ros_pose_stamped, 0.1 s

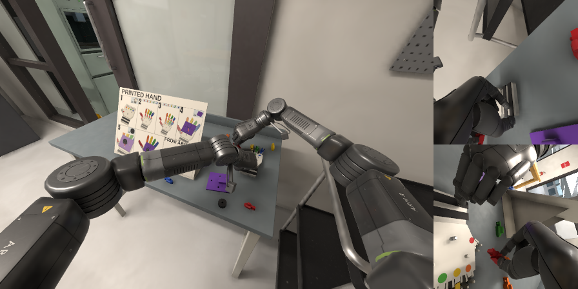R 633 -258 60, 41 16 -90, -24 97 6, 0, tips 15 38 124, 16 56 125, 7 44 68, -10 40 61, -21 40 55. L 508 -233 26, 48 -6 -87, 12 99 -1, 5, tips 15 -32 125, 15 -62 126, 6 -44 74, -10 -40 66, -21 -40 60. Base. Head -14 32. Camera 141 -24 472, 76 -20 -62, -24 -97 3
right_pose: {position: {x: 0.6327, y: -0.2580, z: 0.0604}, orientation: {x: -0.112, y: 0.968, z: 0.056, w: 0.217}}
right_gripper: {position: 0.0000}
right_thumb: {thumb_x: 0.0148, thumb_y: 0.0381, thumb_z: 0.1241}
right_index: {index_x: 0.0161, index_y: 0.0557, index_z: 0.1255}
right_middle: {middle_x: 0.0065, middle_y: 0.0436, middle_z: 0.0683}
right_ring: {ring_x: -0.0099, ring_y: 0.0404, ring_z: 0.0607}
right_little: {little_x: -0.0211, little_y: 0.0399, little_z: 0.0550}
left_pose: {position: {x: 0.5081, y: -0.2328, z: 0.0264}, orientation: {x: 0.059, y: 0.966, z: -0.018, w: 0.250}}
left_gripper: {position: 0.0055}
left_thumb: {thumb_x: 0.0148, thumb_y: -0.0324, thumb_z: 0.1246}
left_index: {index_x: 0.0153, index_y: -0.0620, index_z: 0.1255}
left_middle: {middle_x: 0.0063, middle_y: -0.0437, middle_z: 0.0744}
left_ring: {ring_x: -0.0099, ring_y: -0.0402, ring_z: 0.0662}
left_little: {little_x: -0.0215, little_y: -0.0395, little_z: 0.0599}
base: {forward: 0.0000, left: 0.0000, turn_left: 0.000}
head: {pan: -0.240, tilt: 0.551}

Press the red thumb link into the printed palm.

right_pose: {position: {x: 0.6220, y: -0.2532, z: 0.0517}, orientation: {x: -0.118, y: 0.967, z: 0.065, w: 0.216}}
right_thumb: {thumb_x: 0.0155, thumb_y: 0.0427, thumb_z: 0.1226}
right_index: {index_x: 0.0171, index_y: 0.0501, index_z: 0.1235}
right_middle: {middle_x: 0.0065, middle_y: 0.0446, middle_z: 0.0666}
right_ring: {ring_x: -0.0099, ring_y: 0.0414, ring_z: 0.0588}
right_little: {little_x: -0.0211, little_y: 0.0408, little_z: 0.0536}
left_pose: {position: {x: 0.5082, y: -0.2315, z: 0.0219}, orientation: {x: 0.060, y: 0.967, z: -0.014, w: 0.247}}
left_gripper: {position: 0.0067}
left_thumb: {thumb_x: 0.0156, thumb_y: -0.0325, thumb_z: 0.1250}
left_index: {index_x: 0.0153, index_y: -0.0650, index_z: 0.1262}
left_middle: {middle_x: 0.0062, middle_y: -0.0433, middle_z: 0.0740}
left_ring: {ring_x: -0.0099, ring_y: -0.0403, ring_z: 0.0662}
left_little: {little_x: -0.0212, little_y: -0.0395, little_z: 0.0600}
base: {forward: -0.0002, left: 0.0000, turn_left: 0.000}
